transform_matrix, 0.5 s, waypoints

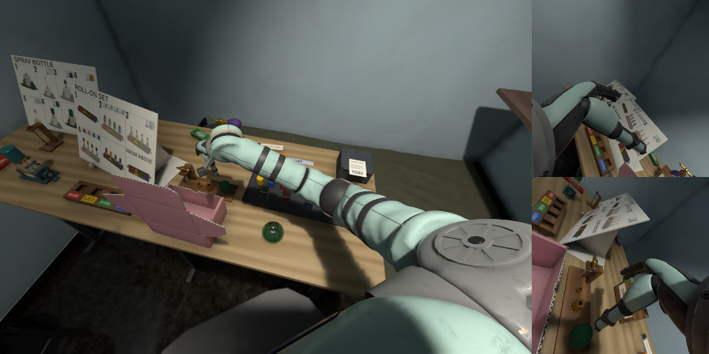R 580 -58 161, 17 4 -99, 94 29 17, 81, tips 13 -10 103, 18 89 104, 3 90 105. L 425 330 381, 67 -73 -14, -75 -66 -11, 81, tips 13 10 103, 20 -89 104, 5 -89 105. Base. Head -24 48. Camera 89 -31 652, 57 -27 -77, -41 -91 2
right matrix: -0.296 0.940 0.167 0.580 0.955 0.293 0.045 -0.058 -0.007 0.172 -0.985 0.161; gripper: 0.081; thumb: 0.013 -0.010 0.103; index: 0.018 0.089 0.104; middle: 0.003 0.090 0.105
left matrix: 0.014 -0.745 0.667 0.425 -0.176 -0.658 -0.732 0.330 0.984 -0.108 -0.140 0.381; gripper: 0.081; thumb: 0.013 0.010 0.103; index: 0.020 -0.089 0.104; middle: 0.005 -0.089 0.105
base: 0.000 0.000 0.000
head: -0.421 0.837

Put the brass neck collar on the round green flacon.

right matrix: -0.235 0.965 0.119 0.585 0.972 0.233 0.029 -0.054 0.000 0.123 -0.992 0.133; gripper: 0.064; thumb: 0.013 0.001 0.105; index: 0.018 0.076 0.106; middle: 0.003 0.077 0.105
left matrix: 0.013 -0.745 0.667 0.425 -0.178 -0.658 -0.732 0.330 0.984 -0.109 -0.141 0.381
head: -0.418 0.836
